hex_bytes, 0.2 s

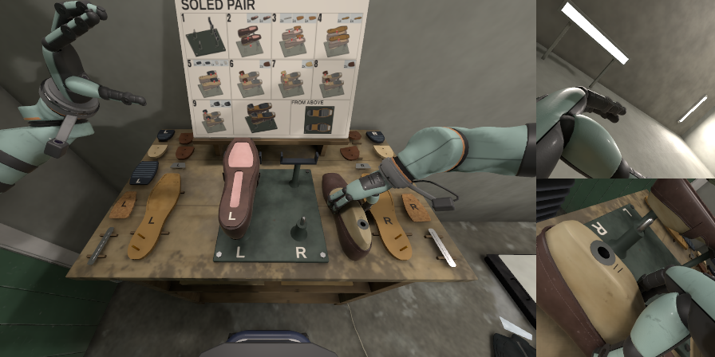R 195 379 220, 0 100 0, -100 0 0, 54, tips 13 7 105, 18 71 105, 4 75 105. L -203 87 275, 100 0 -1, 0 100 0, 81, tips 13 10 103, 18 -89 104, 4 -90 105. Base. Head 0 33. Camera 417, 0 77 64, 100 0 0

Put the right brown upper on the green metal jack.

80180280580080080091E80D8457D37FF7A97D77FF7B77F3800800800800800800000800800800800800800800800800800800800800800
